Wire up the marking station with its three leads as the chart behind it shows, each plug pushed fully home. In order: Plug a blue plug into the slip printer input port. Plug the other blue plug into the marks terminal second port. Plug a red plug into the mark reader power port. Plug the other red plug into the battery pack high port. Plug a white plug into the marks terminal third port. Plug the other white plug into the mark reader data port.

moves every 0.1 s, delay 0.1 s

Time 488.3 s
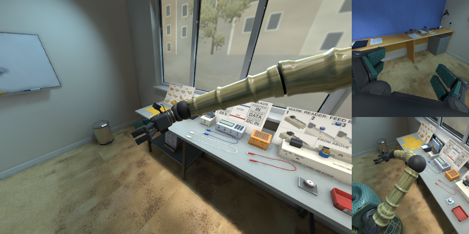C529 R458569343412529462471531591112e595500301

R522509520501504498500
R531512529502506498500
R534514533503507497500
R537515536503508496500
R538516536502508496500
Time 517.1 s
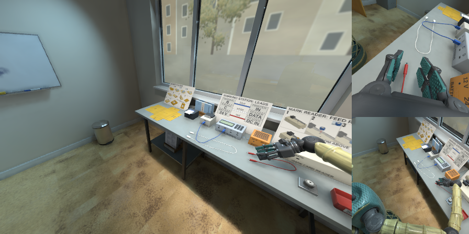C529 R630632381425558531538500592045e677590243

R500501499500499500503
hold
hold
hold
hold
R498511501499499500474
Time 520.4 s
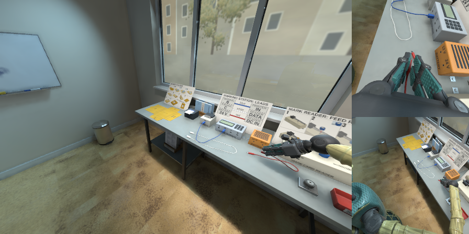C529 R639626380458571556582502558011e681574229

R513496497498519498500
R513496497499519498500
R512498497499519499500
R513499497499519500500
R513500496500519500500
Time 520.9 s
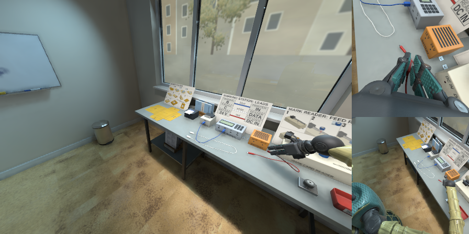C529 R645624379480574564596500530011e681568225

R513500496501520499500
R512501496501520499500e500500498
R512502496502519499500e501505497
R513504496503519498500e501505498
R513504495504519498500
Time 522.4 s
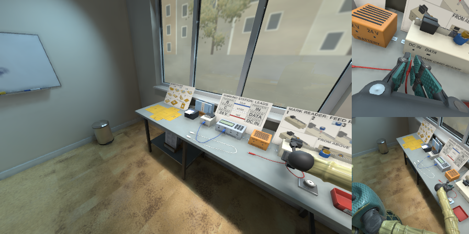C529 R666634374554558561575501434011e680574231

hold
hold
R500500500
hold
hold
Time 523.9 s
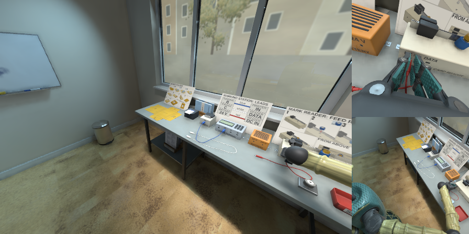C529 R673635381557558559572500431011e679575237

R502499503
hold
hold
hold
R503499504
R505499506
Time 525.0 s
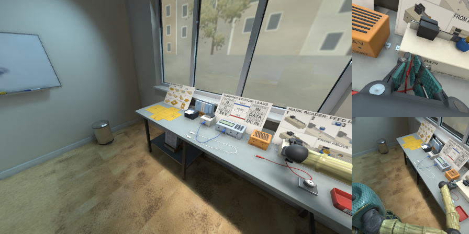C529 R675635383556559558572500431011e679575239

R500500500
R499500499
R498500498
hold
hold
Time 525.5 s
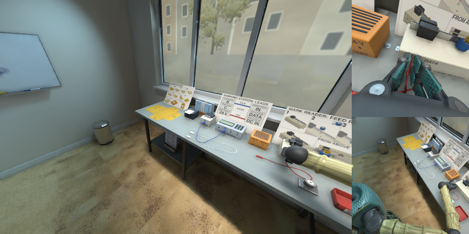C529 R674636382557557559572500431011e679575238

R498499498499501500513
hold
R498499499
hold
R495494497500499501508
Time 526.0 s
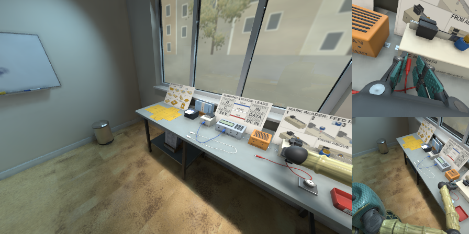C529 R674636382557557559572500430024e679575238

R489483491
R486477489498495501503
R486480494495489502500
R488487500493485504500
R490492503493483504500
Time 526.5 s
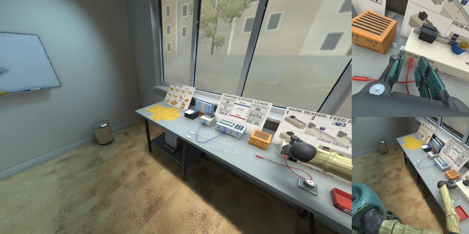C529 R668627379549561562579499439034e680571233

R491494505494482504500
R492495505494482504500
R492495505494482504500e501498494
R491496505495482503500e501499495
R491497505496482502500
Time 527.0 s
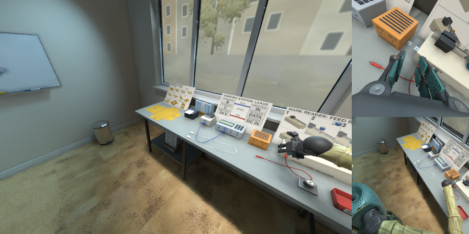C529 R664625381523571566595499468034e680568228

R490498504497482502500
R490497504498481502500
R490498504499481501500
R490499504500481501500
R489500504500481501500
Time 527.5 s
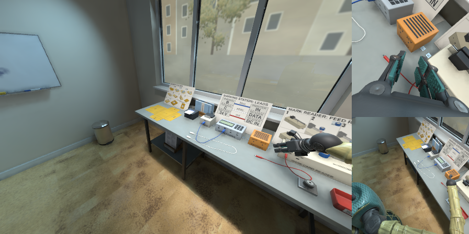C529 R658624383499575567600500502034e680567228

R490500503501482501500
R490502503502482501500
R490503503502481501500
R490504502503481502500
R490505502504482502505
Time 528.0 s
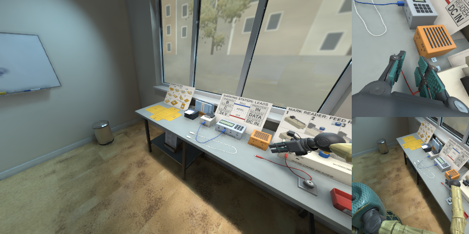C529 R653625385475573564593501536034e680571229

R491507502504482503500
R491507503504482503508
R491509502505482504500
R491509501506483505503
R492510501506483505500
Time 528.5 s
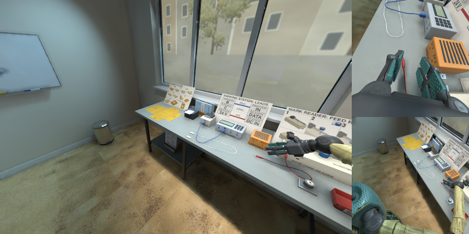C529 R649629386453567558578502562043e680580233

R493509501506485504500
R494508501505488504500
R496504500503492503500
hold
R498500501501499500503
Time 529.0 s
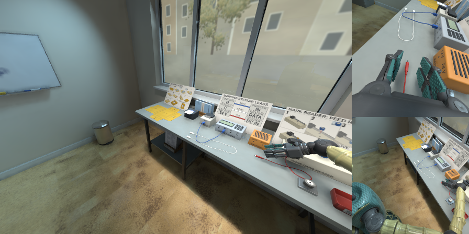C529 R646633386434557549560501580045e679590238

R499500500
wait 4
R499499500
hold
hold
hold
R496511502499500500474
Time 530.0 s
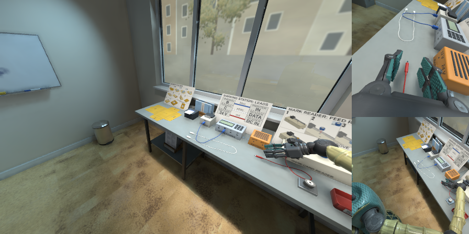C529 R646633387434557550560500580048e679590238

R494521504499499500500
R493525506
R494521505
R494514503
R496508502
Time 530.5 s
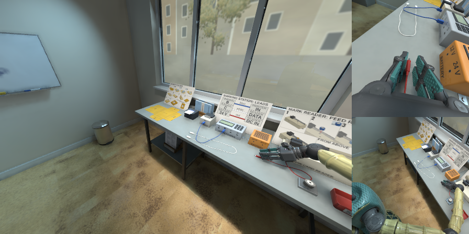C529 R643643389434557548559501580023e677594242

R498503501
R499502500
R499501500
R499501500500500499477
hold
R499501500500500500500
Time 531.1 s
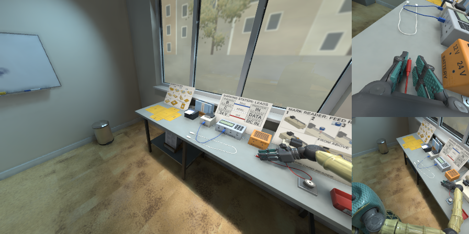C529 R642645389434557549560500580022e677595242

hold
hold
hold
R499487501500504500500
R499473502499509500500
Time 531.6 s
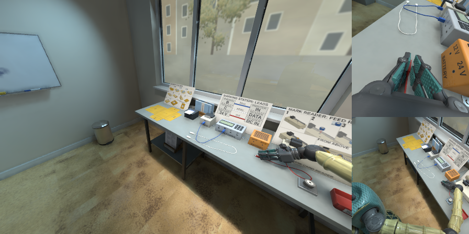C529 R642645389434557549560500580011e677595242

R499469503498514499500
R498476503496516498500
R498483503496518497500
R498488503495518497500
R498490503495518497500
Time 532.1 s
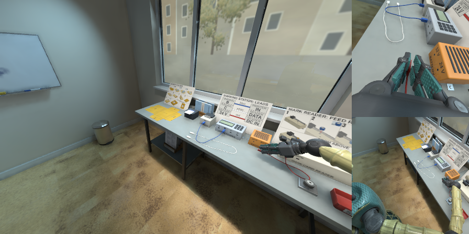C529 R642633391452562562580502560011e679583237

R499491503495518497500e499473501
R499491502495518497500e498473502
R498492502496519498500
R498493503497519498500
R498495503497519498500
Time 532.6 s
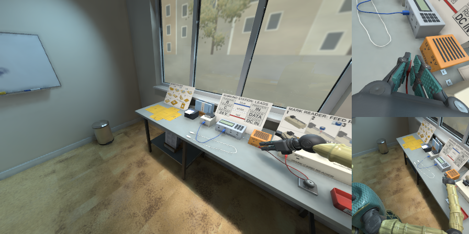C529 R641628392477569569595502530011e679568237

R498496502498519498500
R498497501499519498500
R498499502500519498500e497496510
R499500502501519498500
R499502502503519498500
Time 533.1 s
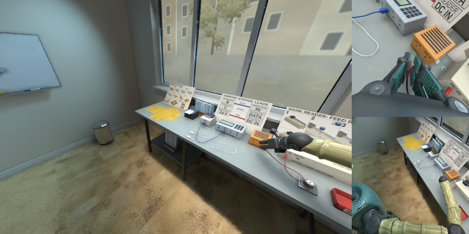C529 R641627393504570571600499495011e677560241

R499502502504519498500
R499504502504519498500
R499505501505519498500
R499505501505519498500
R499506501505519498500
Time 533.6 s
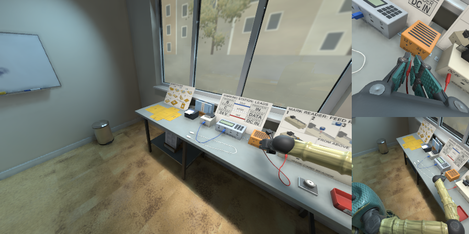C529 R641628394531564571592498462011e675563248

R500507502505518498500
R501509503504518498500
R505514506503516498500
R507517509501512499500e492513522
R505513506500506500500
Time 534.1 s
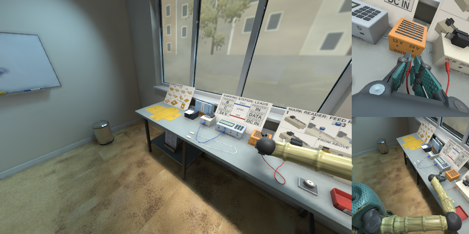C529 R642634396553558562576500435011e671567260

R502504501500502500500
hold
hold
hold
R504500506500503500500
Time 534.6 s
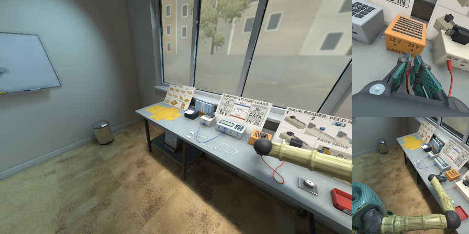C529 R643636397555558560574500433011e670569263

R509500512500506500500
R509500513500505500500
R508500510
R507499506
R504499505
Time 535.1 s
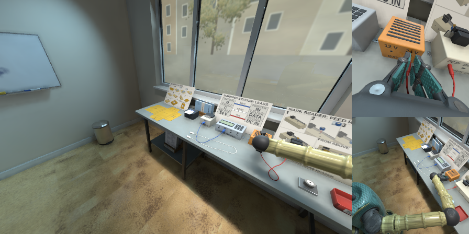C529 R647636402559558557570500428011e668570267

R502499504
R502499503
R502499503
R502499503
hold
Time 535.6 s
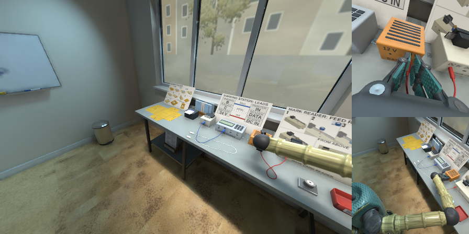C529 R649636404558558557570500428011e667570268

hold
R504499504
R507499505
R508499506
R508499506
R507500505
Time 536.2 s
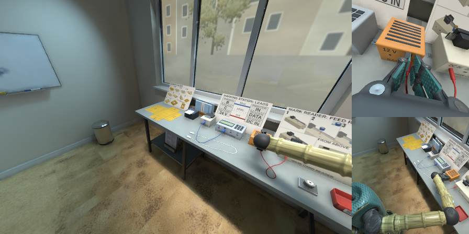C529 R650636405558559557570500429011e667569269

R505500503
R503500501
R500500500
R499500498
R498500498500501499500
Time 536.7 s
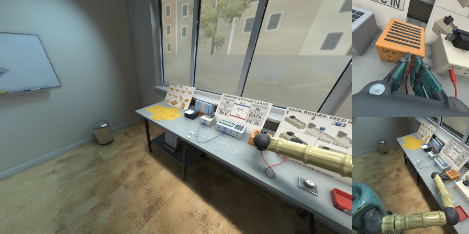C529 R650636405558558557570500429011e667570268

R498500497
hold
hold
R498500498499500501513
hold
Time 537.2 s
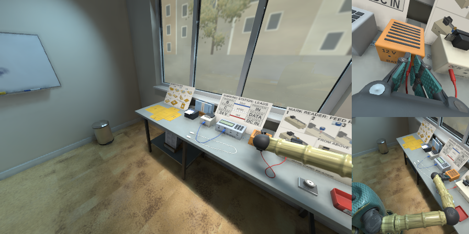C529 R650636405559557557570500428012e667570268

hold
hold
R496494497500500500508
R488483492
R478478494498496501503
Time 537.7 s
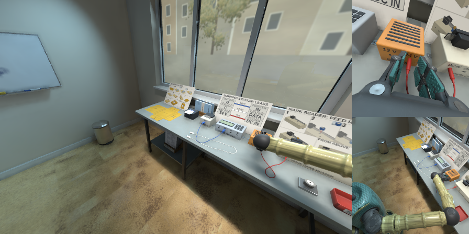C529 R648634403558558557570500428032e667569268

R468480503496489502500
R464486513494485503500
R465491518494483504500
R465494520494483504500e494496510
R466494520494483504500
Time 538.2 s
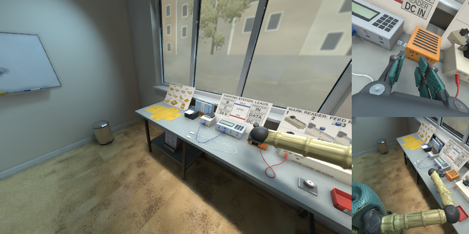C529 R632626408542565563584498446034e666563269

R464495521494482503500
R464495521496481503500
R463496520496481503500
R464497520497481502500
R463498520498481502500e489501517
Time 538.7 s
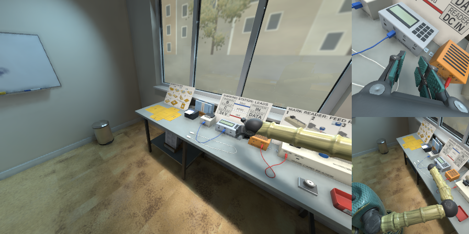C529 R612624419517573567597499477034e661560277

R462499520498481501500e489504517
R462499520499481501500
R462500520500482501500
R462500519501482501500
R462500519501481501500
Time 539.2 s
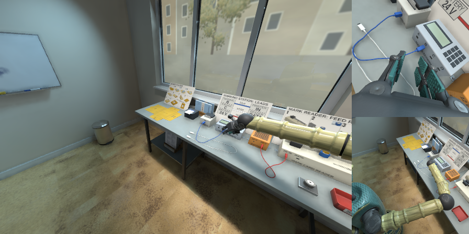C529 R594623428495575566600500508034e654560287

R462502519501481501500
R463504519502481501500
R463504519503481502500e487525518
R464505518503482503500e485529520
R464506518504482503505e484530519
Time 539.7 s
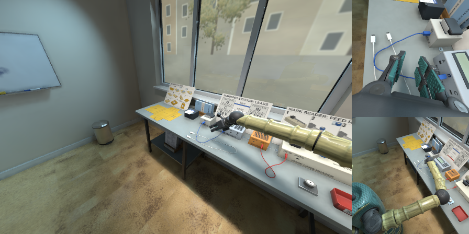C529 R572625440468572561589501545034e646568298

R464507518504482503500e482535519
R465508517505483504508
R466510517505483505500
R466510517506483505503
R465510516506483505500
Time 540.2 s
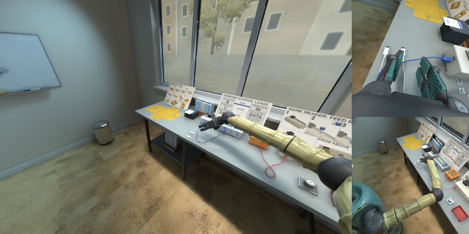C529 R553629449445565552570502572044e635586308

R469509514506485504500
R476508512505488504500
R485505508503492503500
R493502503
R498499500501500500503
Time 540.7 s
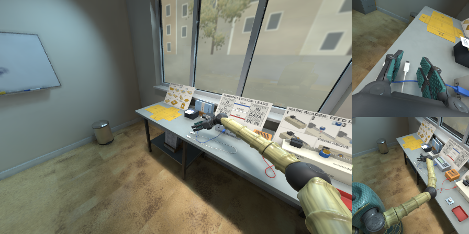C529 R540633455430557542552501585045e621601317

hold
R500500500500500500500
hold
hold
hold
R498511501500499500480
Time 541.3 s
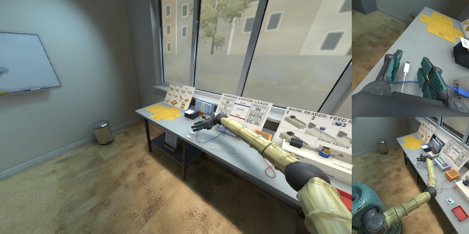C529 R540633455430557543552500585048e620602317

R496522502500498500500
R494526503
R493521504
R495513503
R496508501
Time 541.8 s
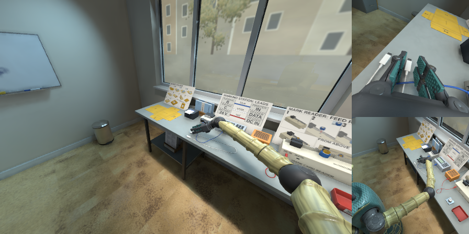C529 R538641456429557541550500586028e616607318

R499504500
R500502500
R500501500
R500502500
R500502500500500500472
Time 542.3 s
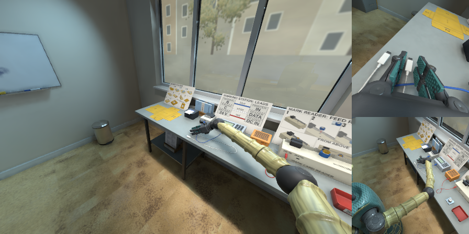C529 R537644457429557542551500586028e615608319

hold
hold
hold
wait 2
R502487499499504499500
R507474498498509499500
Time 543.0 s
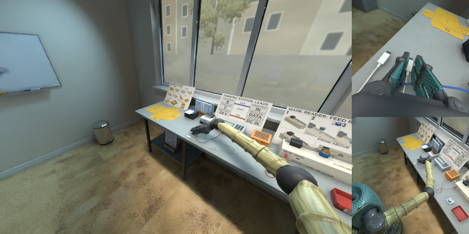C529 R537644457429557542551500586016e615609318

R514468495497513497500
R518473494496516496500
R520479494495517495500
R521484493494516495500
R522486493494517495500
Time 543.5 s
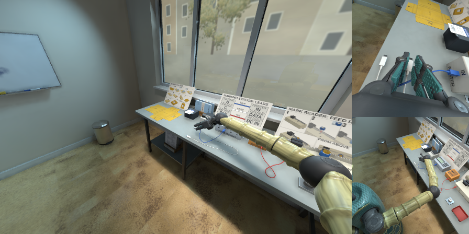C529 R546631454447564555573501569016e627590314

R522488493494518495500
R522489492494518496500
R522491491495518497500
R524493491496518497500
R525495491497518498500
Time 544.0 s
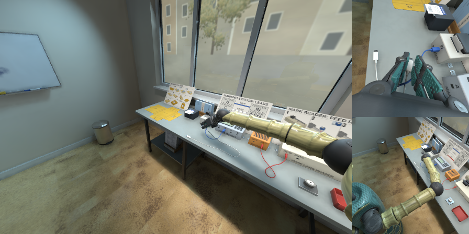C529 R558625450471572563591501541016e632568310

R525497491498519499500
R524499491499519499500
R524499491499519499500
R524499491499519499500
R525501490501519499500
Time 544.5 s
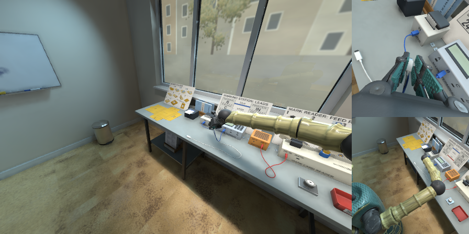C529 R571624445494574567600500508016e634555306

R525502490502519499500
R524503490503519499500
R523504490503519498500
R522504489504518497500
R522505489506518497500
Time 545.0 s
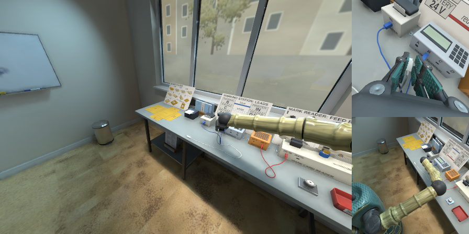C529 R583625440517571568597499476016e635551304

R522507489507518497500
R521508490507517497500
R521509491506517496500
R520511493506518496500
R517515499504515497500
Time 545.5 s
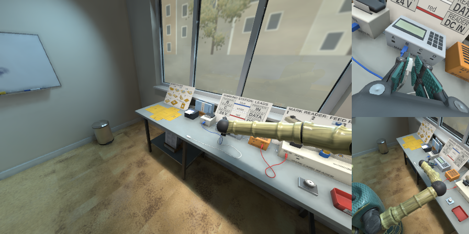C529 R596629435542561567585500447016e636553304

R513518505502511498500
R507512505501506499500
R502504502
hold
hold
